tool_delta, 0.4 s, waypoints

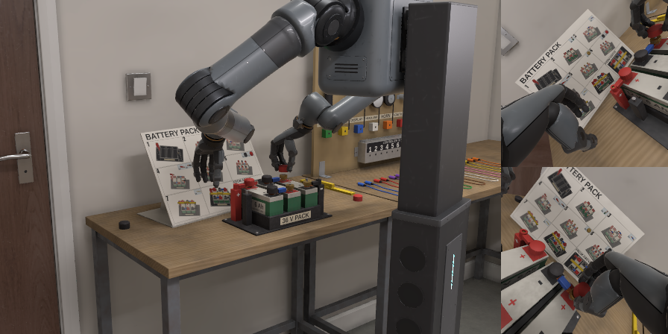R 102 391 1767, 1 100 0, -79 1 61, 25, tips 17 25 124, 25 65 125, 6 66 124, -14 59 121. L -108 383 1564, -1 100 1, 38 1 -93, 45, tips 17 -16 124, 26 -77 125, 6 -78 124, -15 -77 121. Base. Camera 538, 0 22 98, 100 0 0

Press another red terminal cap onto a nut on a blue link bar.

R502500504500500500484t504521494i499487497m500494498r500500500 L500500500500500500499t500500500i500500500m500499500r500500500 B500500500
